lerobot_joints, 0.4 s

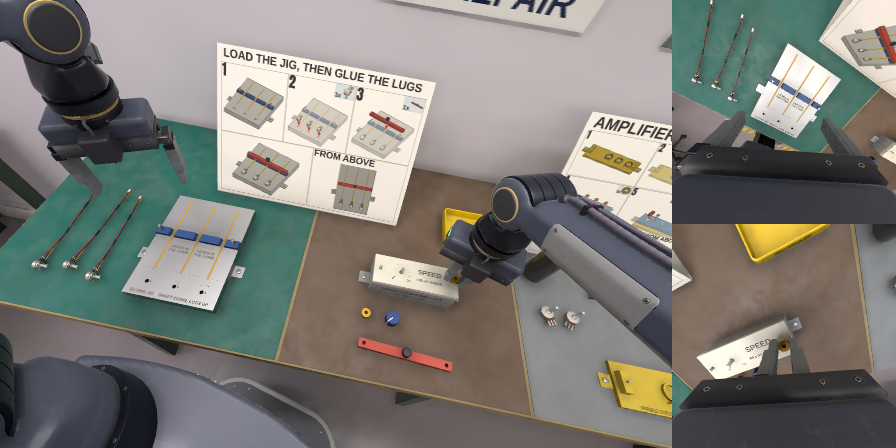R joints 38 45 51 95 -59 70 -141, 495 -259 78, 0 0 -100, -9 -100 0, 16. L joints -23 3 -22 113 -21 65 48, 361 259 203, 0 0 -100, 62 -78 0, 110. Torso joints 536. Base. Camera 178 -111 575, 54 16 -83, 40 -91 8
{"right_j1.pos": 38.2, "right_j2.pos": 45.4, "right_j3.pos": 51.3, "right_j4.pos": 94.7, "right_j5.pos": -59.3, "right_j6.pos": 69.8, "right_j7.pos": -140.6, "right_grip.pos": 15, "left_j1.pos": -23.3, "left_j2.pos": 3.4, "left_j3.pos": -22.3, "left_j4.pos": 113.2, "left_j5.pos": -20.7, "left_j6.pos": 65.2, "left_j7.pos": 48.5, "left_grip.pos": 100, "t1.pos": 535.7, "forward.pos": 0.0, "left.pos": 0.0, "turn_left.pos": 0.0}

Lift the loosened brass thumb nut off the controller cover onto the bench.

{"right_j1.pos": 37.7, "right_j2.pos": 37.9, "right_j3.pos": 49.9, "right_j4.pos": 102.5, "right_j5.pos": -54.2, "right_j6.pos": 66.4, "right_j7.pos": -117.7, "right_grip.pos": 0, "left_j1.pos": -23.3, "left_j2.pos": 3.4, "left_j3.pos": -22.3, "left_j4.pos": 113.2, "left_j5.pos": -20.7, "left_j6.pos": 65.2, "left_j7.pos": 48.5, "left_grip.pos": 100, "t1.pos": 535.8, "forward.pos": 0.0, "left.pos": 0.0, "turn_left.pos": 0.0}
